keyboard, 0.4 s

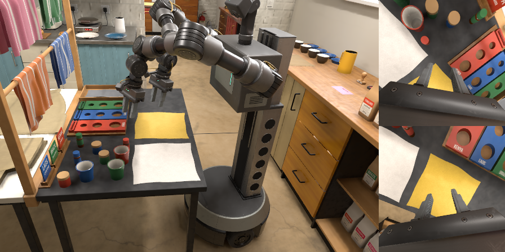R -120 577 1142, -20 98 -8, -72 -9 69, 45. L -229 577 1025, -20 98 -8, -72 -9 69, 44. Base. Camera 722, 3 52 85, 100 -5 0

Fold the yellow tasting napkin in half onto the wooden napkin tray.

R> d4 f13 w22 i2 q9 l2 L> d23 f12 w7 i1 q9 l2 z5
